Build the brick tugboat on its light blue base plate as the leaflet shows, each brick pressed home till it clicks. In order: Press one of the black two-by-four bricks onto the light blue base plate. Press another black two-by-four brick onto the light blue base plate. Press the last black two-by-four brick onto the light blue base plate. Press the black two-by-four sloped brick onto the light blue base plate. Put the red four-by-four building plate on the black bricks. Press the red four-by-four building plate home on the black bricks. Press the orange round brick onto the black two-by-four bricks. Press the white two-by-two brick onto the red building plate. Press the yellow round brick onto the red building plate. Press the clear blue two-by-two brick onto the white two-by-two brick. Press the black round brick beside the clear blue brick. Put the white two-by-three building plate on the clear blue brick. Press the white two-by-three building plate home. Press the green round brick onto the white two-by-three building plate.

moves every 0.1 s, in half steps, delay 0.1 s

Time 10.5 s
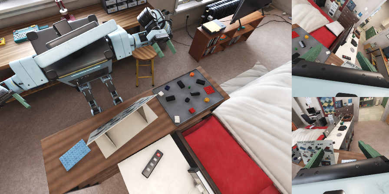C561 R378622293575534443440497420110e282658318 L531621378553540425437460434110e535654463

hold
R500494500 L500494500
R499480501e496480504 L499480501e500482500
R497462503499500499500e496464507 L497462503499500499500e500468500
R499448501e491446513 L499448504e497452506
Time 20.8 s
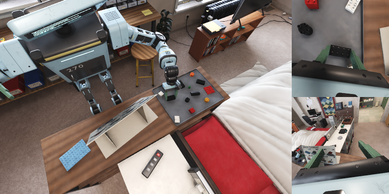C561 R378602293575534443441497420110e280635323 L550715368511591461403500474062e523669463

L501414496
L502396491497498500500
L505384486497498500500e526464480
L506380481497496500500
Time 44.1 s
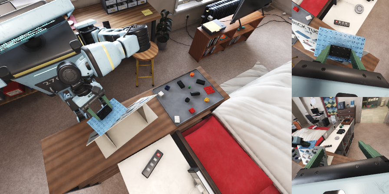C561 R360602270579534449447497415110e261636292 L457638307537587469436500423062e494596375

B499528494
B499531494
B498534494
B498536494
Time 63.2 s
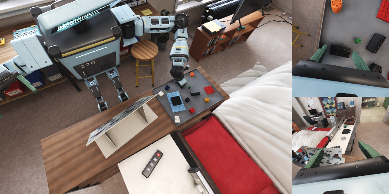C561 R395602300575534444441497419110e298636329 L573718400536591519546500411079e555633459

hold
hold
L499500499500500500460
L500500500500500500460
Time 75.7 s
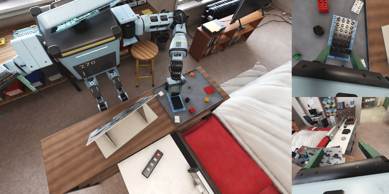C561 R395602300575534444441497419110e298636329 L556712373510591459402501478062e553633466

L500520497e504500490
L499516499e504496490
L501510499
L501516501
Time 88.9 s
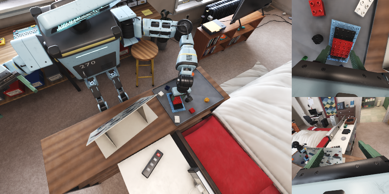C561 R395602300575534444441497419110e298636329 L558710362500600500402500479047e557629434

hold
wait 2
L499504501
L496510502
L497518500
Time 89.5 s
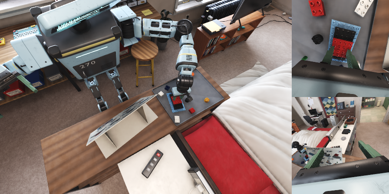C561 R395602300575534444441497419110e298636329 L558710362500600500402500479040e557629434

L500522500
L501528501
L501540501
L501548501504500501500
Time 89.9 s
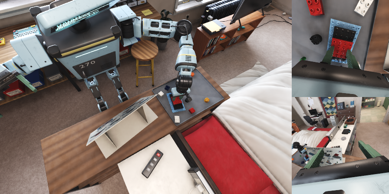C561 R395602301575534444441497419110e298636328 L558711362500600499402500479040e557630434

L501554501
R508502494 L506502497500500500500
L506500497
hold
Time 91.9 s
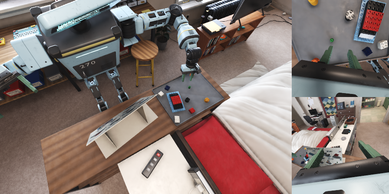C561 R395602300575534444441497419110e298636328 L581702402503596473401500486048e544631485

L553504593483506498500e457518561
L553506590483504498500e461516548
L548516580487504499500e476510532
L542526561490504499500e491508513
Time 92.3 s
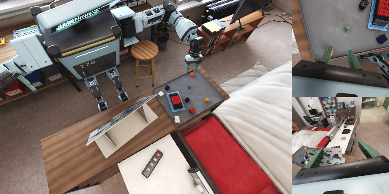C561 R395602300575534444441497419110e298636329 L592703422504592461401500489048e536634496

L528534529e501506496
L511534502
L503520491500500500500
L500510494
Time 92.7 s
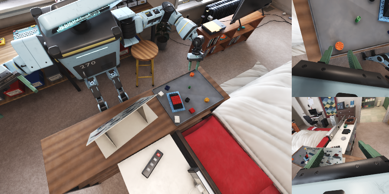C561 R396602300575534444441497419110e297635329 L597709427504591458400500491048e537635495

hold
L500502500
hold
hold
hold
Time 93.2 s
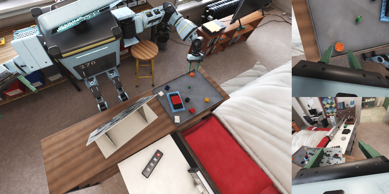C561 R395602300575534444441497419110e297635329 L597710427504591458400500490048e537635494

hold
hold
hold
L500500503
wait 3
L501512493
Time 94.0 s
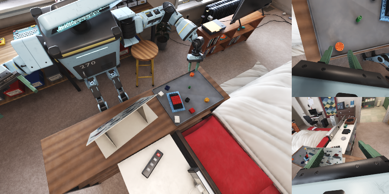C561 R395602300575534444441497419110e297635329 L597710427504591458400500490048e537635494

L504524487
L505528486
L504526487
L503522491
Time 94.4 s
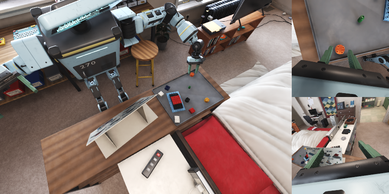C561 R395602300575534444441497419110e297635329 L598716424504591458400500491048e540635490

L501516493
L501508496500500497500
hold
hold
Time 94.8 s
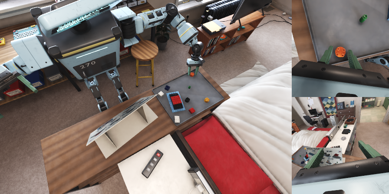C561 R395602300575534444441497419110e297635329 L598718423505591458400501490048e541634489

hold
L500500500500500500460
L500500500500500500460
L500500500500500500460
L500500500500500500466
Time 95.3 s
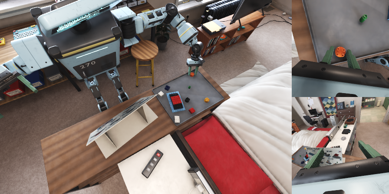C561 R395602300575534444441497419110e297635329 L598718423505591458400501491031e541634489

L500496500
L500478500
L499458499
L494440486
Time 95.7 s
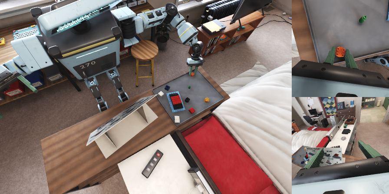C561 R396602300575534444441497419110e297635329 L598715423505591458400501490030e540634491

L485432469
L471446443500498500500
L460466422500496500500
L454480408500496500500
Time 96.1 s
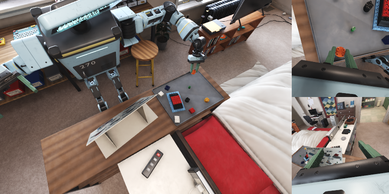C561 R395602300575534444441497419110e297635329 L594702414505591458401501489030e540632491

L453490410499496501500
L451494408499494501500
L453494410500494500500
L451496408500496500500
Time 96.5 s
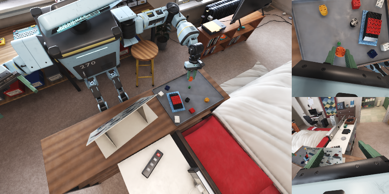C561 R395602300575534444441497419110e297635329 L585700397506590458401500486030e545631485

L454494408500496500500
L453494407500494500500e530492432
L453494410499494499500e528488428
L453496410499496499500e525484423
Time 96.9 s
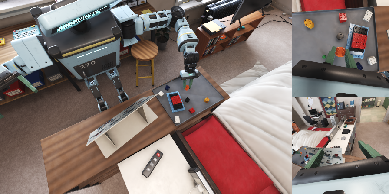C561 R395602300575534444441497419110e298636329 L573699374508590458402500482030e553629467

L453498413500496500500
L457500417500496500500
L463510428
L475522450500498500500
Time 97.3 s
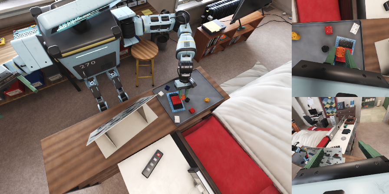C561 R395602300575534444441497419110e297635329 L563699355509591458402501479030e557627449

L485532475
L494530492
L499524499
L500514500
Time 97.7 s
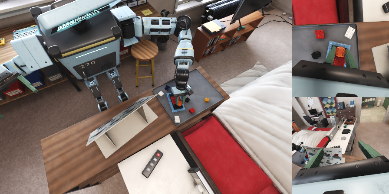C561 R395602300575534444441497419110e298636329 L560705349510591459402500478030e557629444

L500508500
L500504500
hold
hold
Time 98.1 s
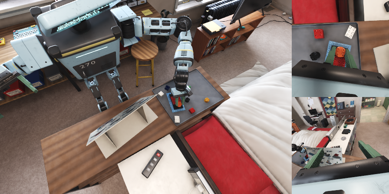C561 R395602300575534444441497419110e298636329 L560707349510591459402500479030e557630444

hold
L501506501
L501512501497500500500
L500516500
L499516501
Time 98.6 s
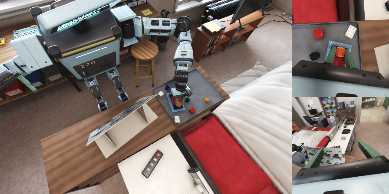C561 R395602300575534444441497419110e298636329 L561708350509590458402500479030e557630444

L499514501
L500512500
L500512500
L500518500
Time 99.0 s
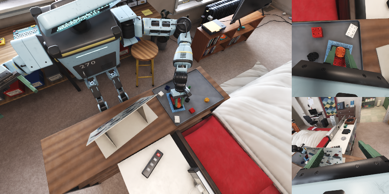C561 R395602300575534444441497419110e298636329 L560711350510590457402500479030e557631444

L500524500
L500526500
L500526503
L500524503
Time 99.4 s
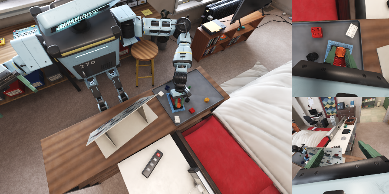C561 R395602300575534444441497419110e298636329 L560712349510589456402500479030e557632444

L500516503
L500508503
L500506503
hold
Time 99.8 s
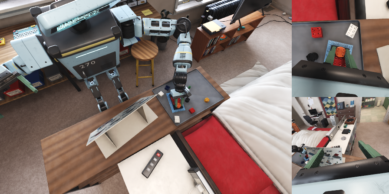C561 R395602300575535444441497419110e298636329 L560712349510589456402500479030e557632444

L499506501503500500500
hold
L499504501503500500510
hold
L501500501
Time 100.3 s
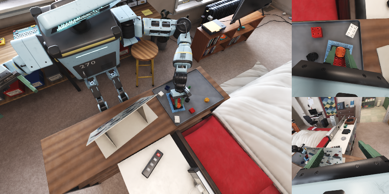C561 R395602300575534444441497419110e298636329 L560712350510590457402500478032e557632444

L501480501e500486503
L496462504
L479454519500494500500
L462458538501484501500
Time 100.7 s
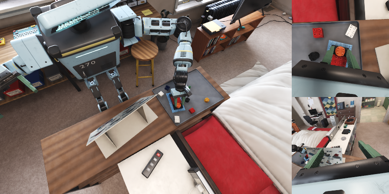C561 R395602300575534444441497419110e298636329 L560707351510590458402501478040e557629447

L448470553503476500500
L439486563504470501500
L435498568503468503500
L436502566503466503500
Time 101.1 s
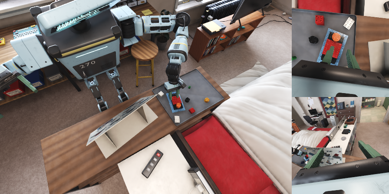C561 R395602300575534444441497419110e298636329 L548701363517591462408500460040e556629456

L437504565504466504500
L439508560504468504500e499502510
L454524544503474503500e501502493
L473538526501480501500
